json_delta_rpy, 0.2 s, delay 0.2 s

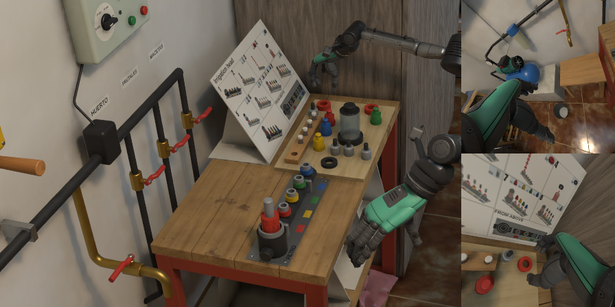R 448 -730 857, 3 1 -100, 70 -72 1, 53, tips 15 12 124, 24 81 126, 6 81 125, -10 40 66, -21 39 60. L 428 305 1075, 0 0 -100, -99 -17 0, 96, tips 15 12 123, 21 -106 124, 4 -106 125, -13 -107 122, -28 -104 102. Base. Camera 594 1346 1970, 7 -84 -54, -99 -1 -11

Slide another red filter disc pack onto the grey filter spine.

{"right": {"position": {"x": -0.1, "y": -0.1, "z": -0.4}}}
